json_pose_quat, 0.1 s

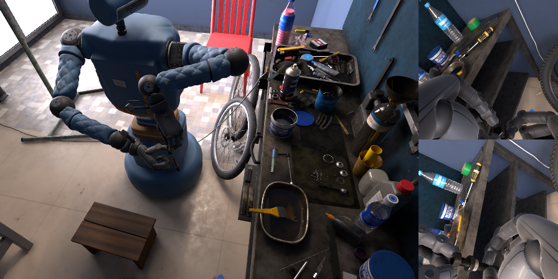R 505 310 86, -42 91 4, 81 39 -44, 0, tips 17 37 107, 24 52 109, 6 45 63, -14 43 56. L 506 305 148, 0 -1 -100, -61 -79 1, 6, tips 17 -35 123, 25 -60 125, 6 -55 124, -13 -41 62. Camera 1057 563 876, -63 -13 -76, -20 98 0
{"right": {"position": [0.505, 0.310, 0.086], "rotation": [0.678, -0.495, -0.487, -0.240], "gripper": 0.000, "thumb": [0.017, 0.037, 0.107], "index": [0.024, 0.052, 0.109], "middle": [0.006, 0.045, 0.063], "ring": [-0.014, 0.043, 0.056]}, "left": {"position": [0.506, 0.305, 0.148], "rotation": [0.005, 0.947, -0.322, 0.003], "gripper": 0.006, "thumb": [0.017, -0.035, 0.123], "index": [0.025, -0.060, 0.125], "middle": [0.006, -0.055, 0.124], "ring": [-0.013, -0.041, 0.062]}}

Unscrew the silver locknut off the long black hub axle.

{"right": {"position": [0.506, 0.312, 0.086], "rotation": [0.677, -0.496, -0.488, -0.239], "thumb": [0.024, 0.051, 0.101], "index": [0.023, 0.033, 0.090], "ring": [-0.013, 0.043, 0.056]}, "left": {"position": [0.508, 0.306, 0.146], "rotation": [0.000, 0.996, -0.091, 0.000], "gripper": 0.003, "thumb": [0.018, -0.035, 0.123], "index": [0.025, -0.056, 0.124], "middle": [0.006, -0.056, 0.124], "ring": [-0.013, -0.041, 0.061]}}
